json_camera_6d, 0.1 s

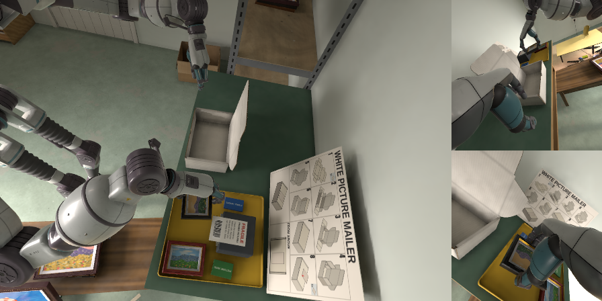R -91 143 749, -11 49 86, 99 4 10, 89, tips 21 5 154, 30 114 155, 6 114 154. L -113 -282 943, -9 57 82, -37 -78 50, 33, tips 22 -21 153, 22 -94 154, 8 -54 92. Base. Camera 1692, 12 -50 -86
{"right": {"position": [-0.091, 0.143, 0.749], "rotation": [-0.015, -0.870, 0.492, 0.994, 0.040, 0.102], "gripper": 0.089, "thumb": [0.021, 0.005, 0.154], "index": [0.030, 0.114, 0.155], "middle": [0.006, 0.114, 0.154]}, "left": {"position": [-0.113, -0.282, 0.943], "rotation": [-0.924, 0.258, -0.281, -0.370, -0.782, 0.502], "gripper": 0.033, "thumb": [0.022, -0.021, 0.153], "index": [0.022, -0.094, 0.154], "middle": [0.008, -0.054, 0.092]}, "base": [0.000, 0.000, 0.000]}

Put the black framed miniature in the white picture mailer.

{"right": {"position": [-0.084, 0.127, 0.752], "rotation": [-0.178, -0.869, 0.461, 0.977, -0.101, 0.188], "gripper": 0.075, "thumb": [0.022, 0.032, 0.152], "index": [0.030, 0.098, 0.156], "middle": [0.006, 0.104, 0.154]}, "left": {"position": [-0.113, -0.281, 0.944], "rotation": [-0.924, 0.257, -0.282, -0.370, -0.782, 0.501], "gripper": 0.032, "thumb": [0.021, -0.021, 0.153], "index": [0.022, -0.094, 0.154], "middle": [0.008, -0.054, 0.092]}, "base": [0.000, 0.000, 0.000]}
